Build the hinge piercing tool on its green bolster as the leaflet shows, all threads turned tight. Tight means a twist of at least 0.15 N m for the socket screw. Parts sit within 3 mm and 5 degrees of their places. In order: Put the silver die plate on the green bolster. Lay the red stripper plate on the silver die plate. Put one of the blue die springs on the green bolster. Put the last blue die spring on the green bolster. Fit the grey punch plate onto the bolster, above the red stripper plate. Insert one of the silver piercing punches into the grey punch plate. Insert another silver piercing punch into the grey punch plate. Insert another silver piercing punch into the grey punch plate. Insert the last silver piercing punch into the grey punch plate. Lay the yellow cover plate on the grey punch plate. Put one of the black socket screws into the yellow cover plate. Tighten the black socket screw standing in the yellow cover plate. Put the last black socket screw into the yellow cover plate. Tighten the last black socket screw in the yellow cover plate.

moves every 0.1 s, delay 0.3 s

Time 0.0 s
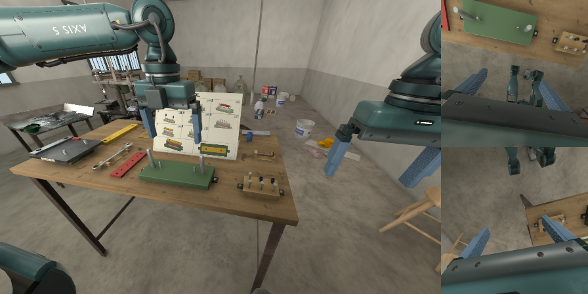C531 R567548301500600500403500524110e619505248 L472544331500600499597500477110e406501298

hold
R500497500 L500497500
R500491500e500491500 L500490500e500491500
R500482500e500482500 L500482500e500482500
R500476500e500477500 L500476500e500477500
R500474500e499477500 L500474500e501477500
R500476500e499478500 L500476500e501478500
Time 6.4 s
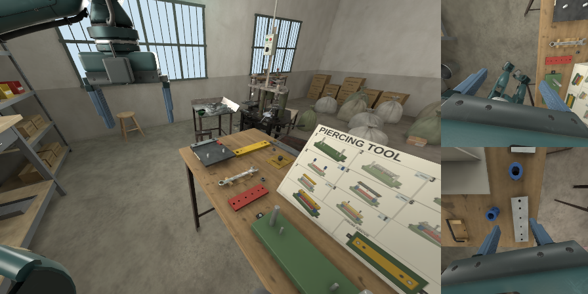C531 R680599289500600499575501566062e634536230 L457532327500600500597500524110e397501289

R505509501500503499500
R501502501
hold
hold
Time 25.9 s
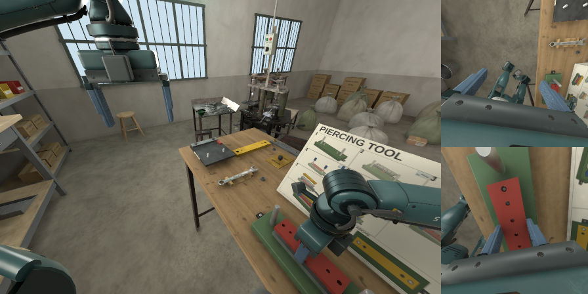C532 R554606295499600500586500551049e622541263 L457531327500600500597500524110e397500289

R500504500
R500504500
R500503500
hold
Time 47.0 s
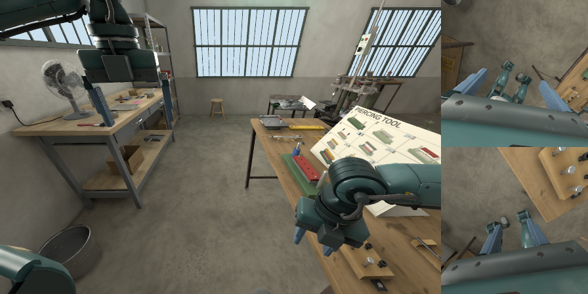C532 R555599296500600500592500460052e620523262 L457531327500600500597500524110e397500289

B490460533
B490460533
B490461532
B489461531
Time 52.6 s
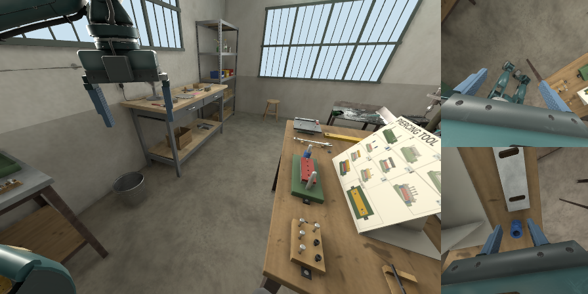C531 R679603305499600500591501459052e630538249 L457531327500600500597500524110e397500289

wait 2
R497502493
R493506485
R491510483
R492513486
R495515492
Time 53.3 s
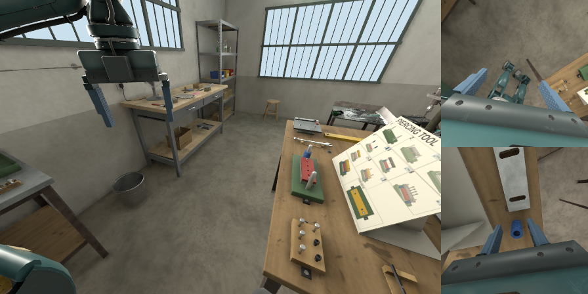C532 R678603303500600500591500459052e632538243 L457532327500600500597500524110e397500289

R499515497
R500510500
hold
hold
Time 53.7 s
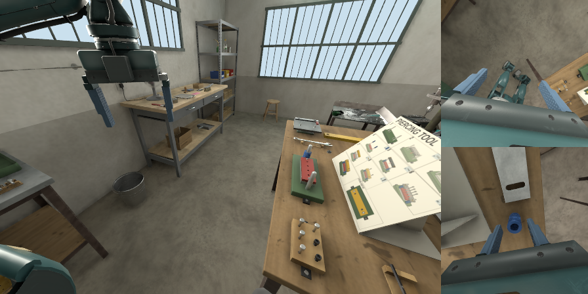C531 R676610298500600500591500460052e633539237 L457531327500600500597500524110e397501289

hold
R500500500500500500460
R500500500500500500460
R500500500500500500460
R500500500500500500460
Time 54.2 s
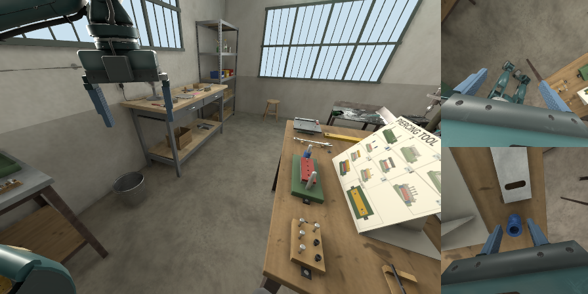C531 R676611298500600501591501460052e633539238 L457531327500600500597500524110e397500289

R500500500500500500466
hold
R500495500
R500486499
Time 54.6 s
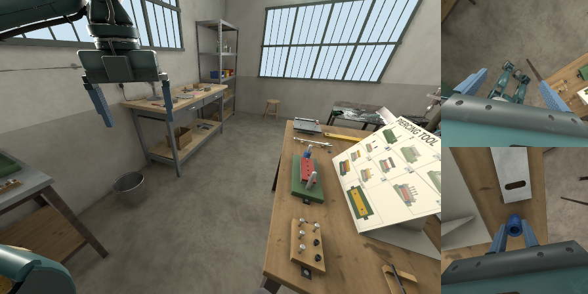C531 R676611298500600501591500460030e633539238 L457531327500600500597500524110e397500289

R497473497
R492459494
R487450489
R482444486
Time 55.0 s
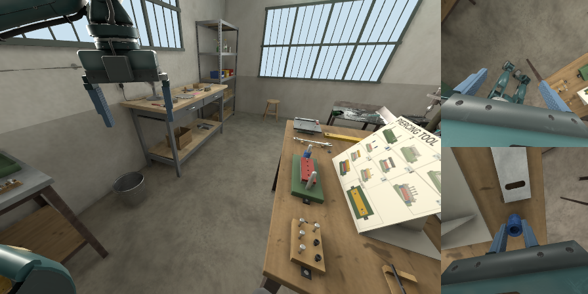C532 R675605297500600501591501459029e633538235 L457531327500600500597500524110e397500289

R477444484499500500500
R472446483
R467458484
R461475486
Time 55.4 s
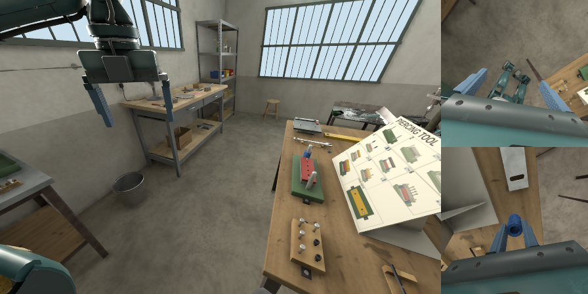C531 R669585293500600501591500459029e634534225 L457531327500600500597500524110e397500289

R453490491
R444499498
R440504508e499496499
R439507518
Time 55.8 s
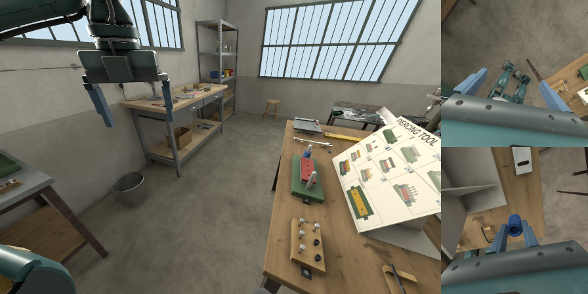C531 R654570287501600501591500459029e635535216 L457531327500600500597500524110e397500289

R442506528
R445507536
R449507542
R453507546
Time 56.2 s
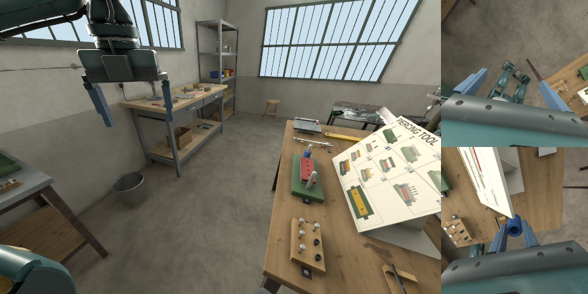C531 R630571292500600501591500459029e634531220 L457531327500600500597500524110e397500289

R456506549
R458506551500500500500e478481556
R460507553e473484556
R462507555
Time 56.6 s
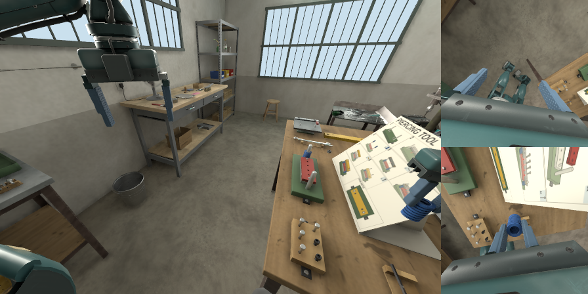C531 R607574312500600500591500459029e630523240 L457531327500600500597500524110e397500289

R465507553
R470506549
R476505539
R483504528
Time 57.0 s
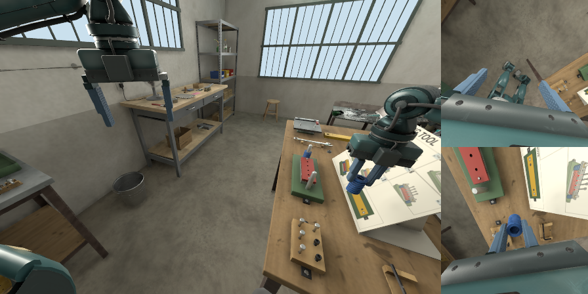C532 R593576332501600500591499459029e617518263 L457531327500600500597500524110e397500289

R490503516
R496502507
R499501502500500501500
hold
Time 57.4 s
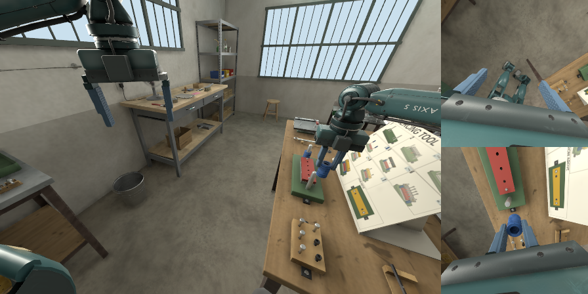C532 R584578346501600500591500459029e607520275 L457531327500600500597500524110e397500289

hold
hold
hold
hold
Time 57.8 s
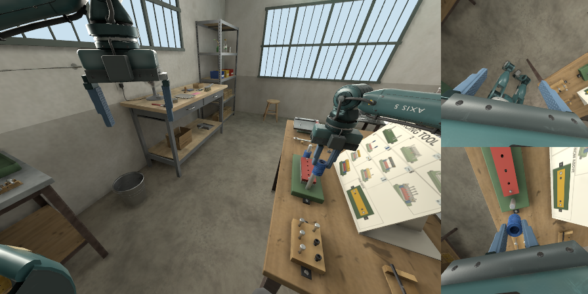C532 R584578347500600500591500459029e607520275 L457531327500600500597500524110e397500289

R504502508
R507504515
R507507516
R506508512
R504505507
hold
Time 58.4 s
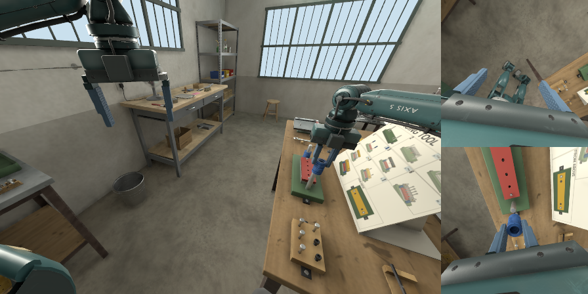C532 R586580352500600500591500459029e604522279 L457531327500600500597500524110e397500289

hold
hold
R500500500
R500502500
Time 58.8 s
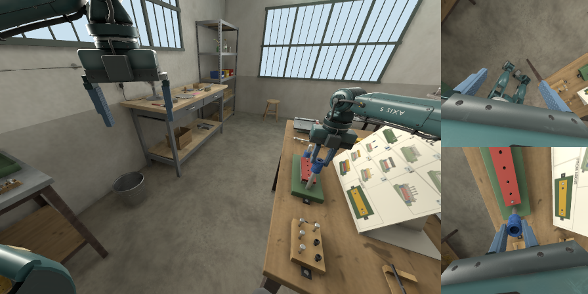C532 R587582354500600500591500459029e603523280 L457531327500600500597500524110e397500289

R500504500
R500504500
R500504499
R500503499
R500502500
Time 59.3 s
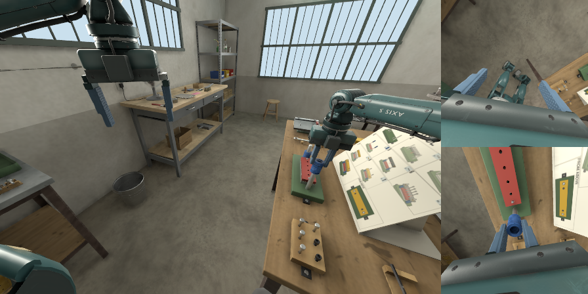C532 R587583354500600500591500459029e603524280 L457531327500600500597500524110e397500289

R500501500
hold
R500500500
hold
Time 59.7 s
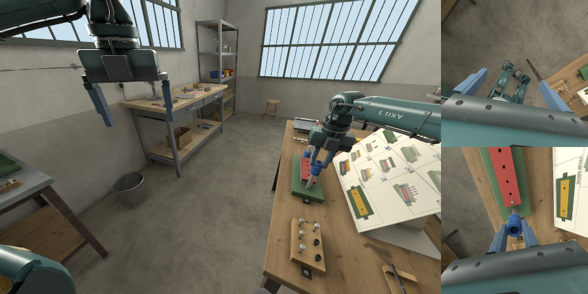C532 R587584354500600500591500459029e604524280 L457531327500600500597500524110e397500289

R500505500
R500513500
R500523500
R500531500
R500533500
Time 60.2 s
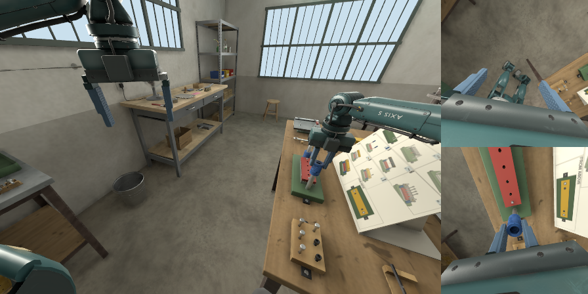C531 R587587354500600500591500459029e604526280 L457531327500600500597500524110e397500289

R500530500
R500522500
R500514501
R500507501
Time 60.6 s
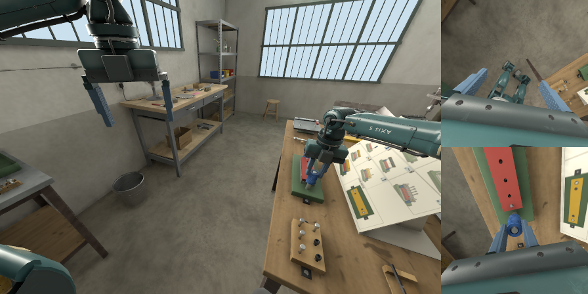C532 R587600353500600500591500459029e604532281 L457531327500600500597500524110e397500289

hold
hold
R500500500
hold
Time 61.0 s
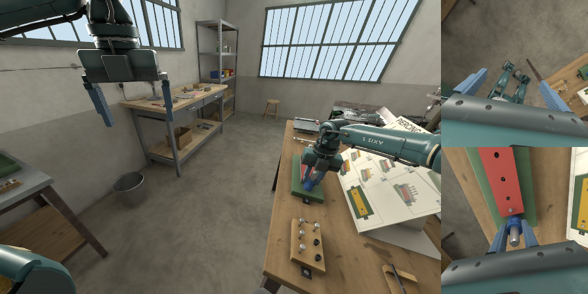C531 R587604354500600500591500460029e604534282 L457531327500600500597500524110e397500289

hold
R500500500500500500516 L500500500500500500460
L500500500500500500460
L500500500500500500460
R500500500 L500500500500500500463
hold
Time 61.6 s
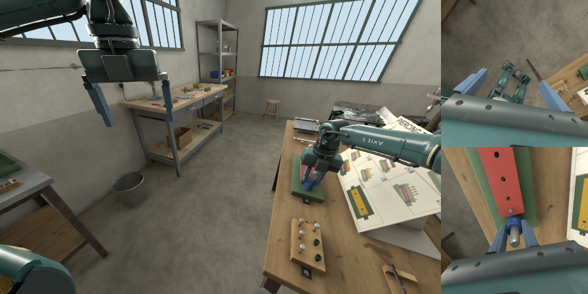C531 R587604354500600500591500459040e604534282 L457531327500600500597500524099e397500289

hold
hold
hold
R500495500 L498503502500498500500
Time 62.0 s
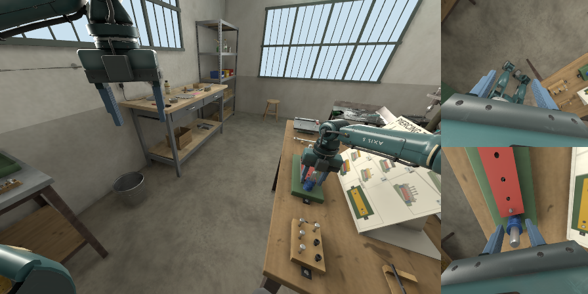C531 R587604354500600500591500459045e604534282 L457531327500600500597500524063e397500289

R500487500e499490499 L494507506500495500500
R499476495 L487514513500490500500
R497466486 L480521520500484500500
R496459476 L475528526500479500500
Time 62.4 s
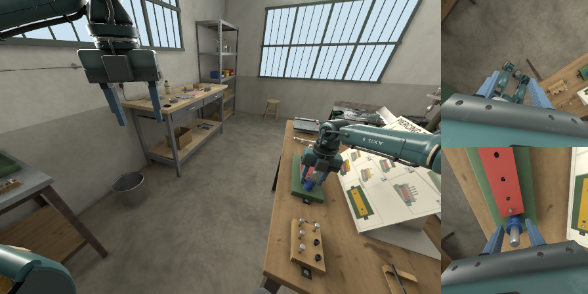C531 R587602354500600500591500459045e604532281 L456533328500600500596500527062e396501289

R495455467 L470534531500474499500
R494455461 L466538535500471499500e489518500
R493455459 L465539536500471500500
R493455459 L465539536501471500500
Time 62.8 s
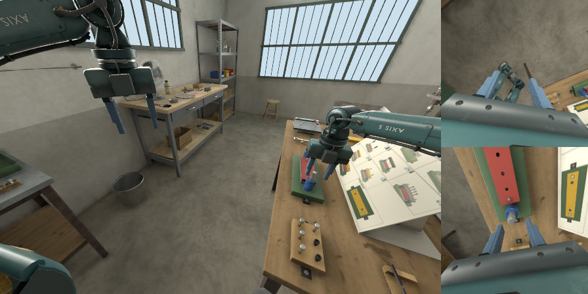C531 R586588346500600501591500459045e610522273 L447542337500600500587500550062e392508290

R494455460 L466539537501471500500
R494455460e509480471 L465539537500470500500e499519510
R493455460 L465539537500470500500e501521513
R493455460499500499500 L466539537501471500500e504520515
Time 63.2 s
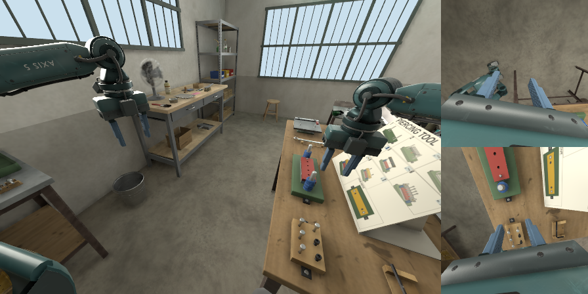C531 R583568329500600501591501459045e617514260 L432559352500600500557500582062e389515291

R493455460 L466539537501471500500
R494457462 L466539537501471500500
R495462466 L467538536501471500500
R496470473 L470536534500473500500
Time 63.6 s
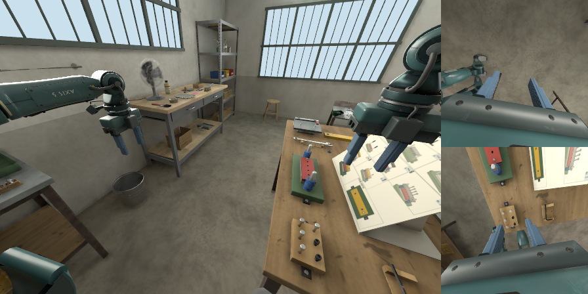C531 R580549313501600501591500459045e620506248 L417576367500600499517501599062e391523298

R497479481 L474531530500477500500
R498488490 L481523523501483500500
R499495496 L488515516501489500500
L494508509501494500500
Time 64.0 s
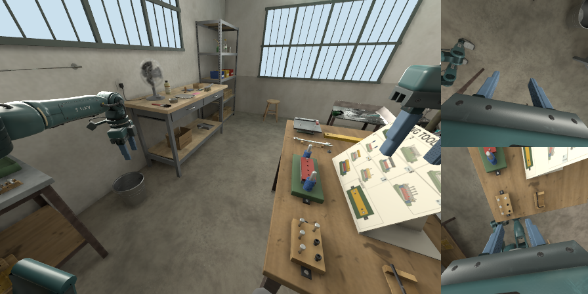C531 R578533299500600501591500459045e621503241 L401594382500600499472501596062e400531308

L498503504501497500500
hold
R500500500
hold
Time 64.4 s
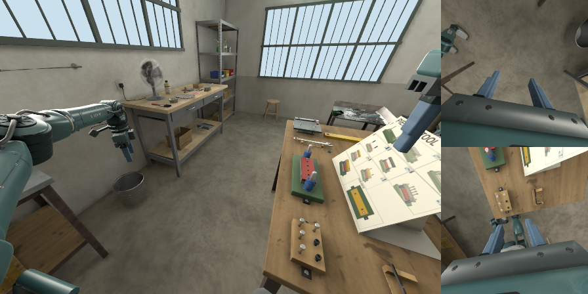C532 R578532298500600500591500459045e620503241 L397598386500600500462500592062e404534312

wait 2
B500502497
B500504493
B500507488
B501510483
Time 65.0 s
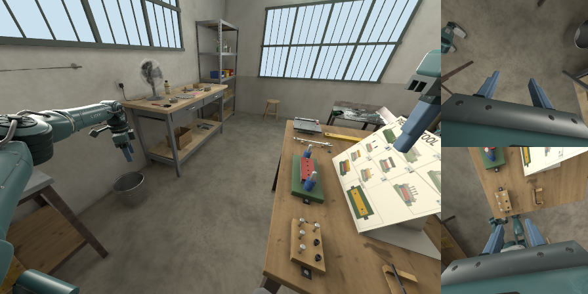C531 R578532298500600500591500459045e620503241 L397598386500600500461500592062e404534312

B501512477
B501515472
B501518468
B501521464
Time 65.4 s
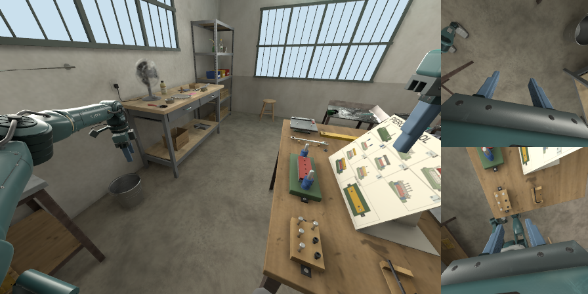C531 R578532298500600500591500459045e620503240 L397598386500600500461500592062e405534313

B502523459
B502525454
B502527450
B502529447
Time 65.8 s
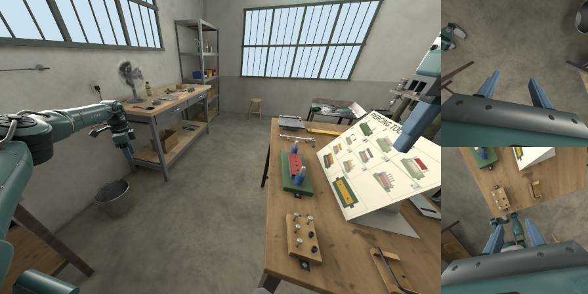C531 R578532298500600500591500459045e620503241 L397598386500600500461500592062e404534312

B503531444
B503533441
B503534438
B504536435
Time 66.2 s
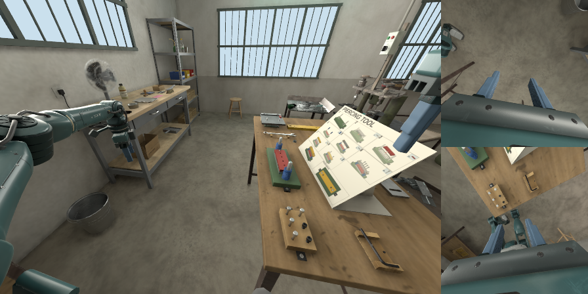C531 R578532298500600500591500459045e620503241 L397598386500600500461500592062e404534312

B504537433
L500501501 B504538431
B504539429
B504540428
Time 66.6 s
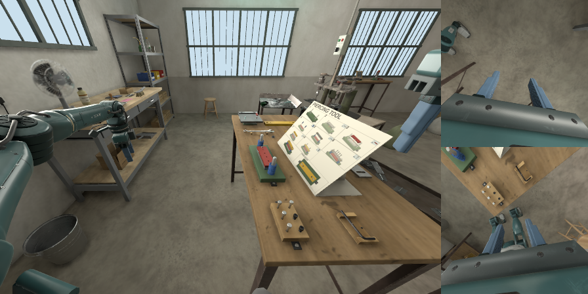C531 R578532298500600500591500459045e620503241 L397598386500600500461500592062e404534312

B504540428
B504540427
B504540427
B504540427
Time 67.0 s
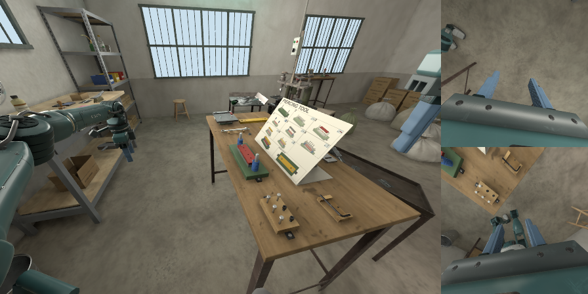C531 R578532298500600500591500459045e619503238 L397598386500600500461500592062e405535315

B504539428
B504539429
B504538431
B504538433
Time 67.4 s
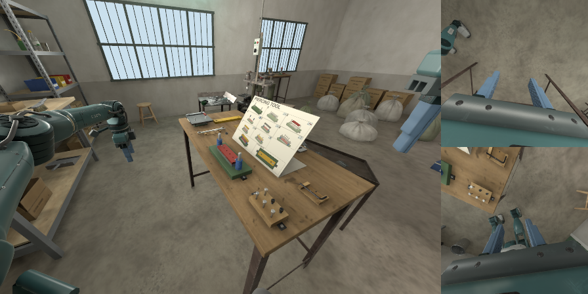C531 R578532298500600500591500459045e619503238 L397598386500600500461500592062e405535315

B504536435
B503535437
B503533439
B503531443
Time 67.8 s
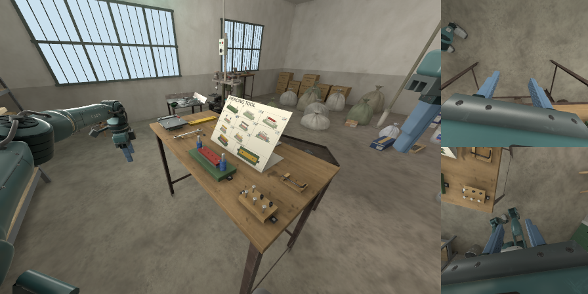C531 R578532298500600500591500459045e620503241 L398598386500600500461500592062e405535312

B503530446
B502528450
B502526454
B502523458
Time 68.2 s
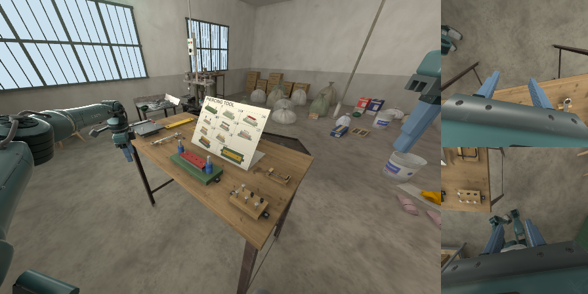C531 R578532298500600500591500459045e619503239 L397598386500600500461500592062e405535314

B501520462
B501518467
B501516472
B501513476
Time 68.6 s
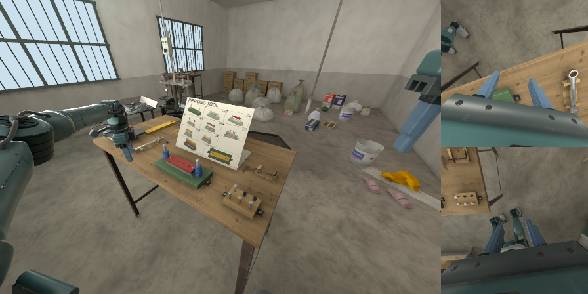C532 R578532298500600500591500459045e620503241 L398598386500600500461500592062e405534312

B500510481
B500507486
B500505492
hold
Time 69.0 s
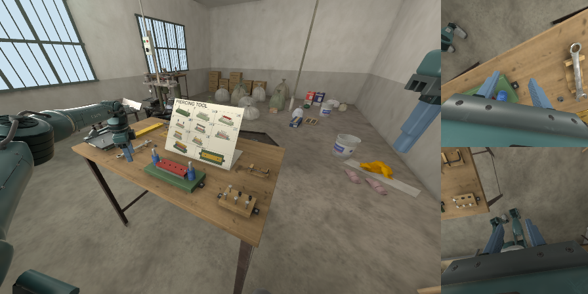C532 R578532298500600500591500459045e620503241 L397598386500600500461500592062e405534312

B500501499
B500502498
B500505497
B500507496
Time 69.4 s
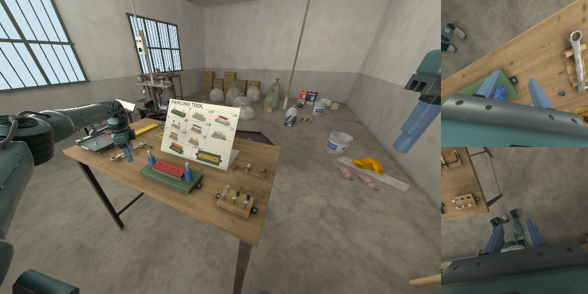C532 R578532298500600500591500459045e620503241 L397598386500600500461500592062e405534312

B500509495
B501511493
B501513492
B500514491
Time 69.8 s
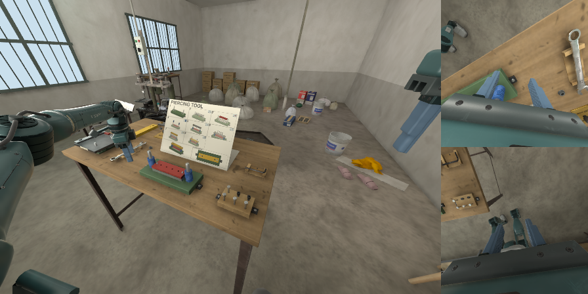C532 R578532298500600500591500459045e620503241 L398598386500600500461500592062e404534312

B500516490
B500518489
B500520488
B501521487
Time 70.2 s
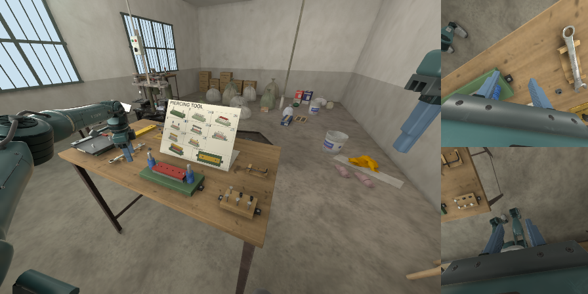C531 R578532298500600500591500459045e620503241 L397598386500600500461500592062e404534312

B501523486
B501525485
B500527483
B500528482
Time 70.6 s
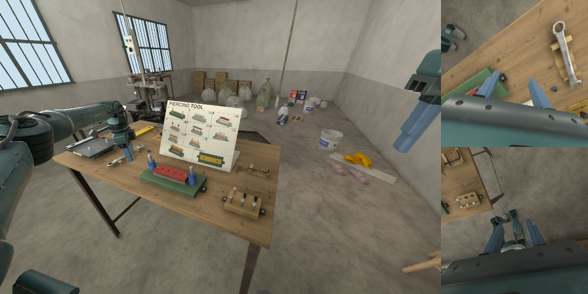C531 R578532298500600500591500459045e619503241 L397598386500600500461500592062e404534313

B501529482
B501530481
B501532480
B501533480
